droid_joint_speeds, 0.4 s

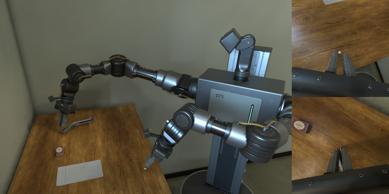R joints -32 104 23 62 -62 22 -102, 463 -771 47, 42 -1 -91, -2 -100 0, 10. L joints 94 -15 -82 79 -69 -7 -72, 469 -238 47, 13 -48 -87, -96 -27 0, 15. Torso joints 500. Camera 1093 123 698, -77 -46 -44, -52 86 0

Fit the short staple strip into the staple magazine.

[-0.13, 0.03, 0.00, -0.06, 0.11, 0.07, 0.02, 0.91, -0.03, -0.03, -0.04, -0.05, 0.04, -0.02, -0.04, 0.86, 0.000]
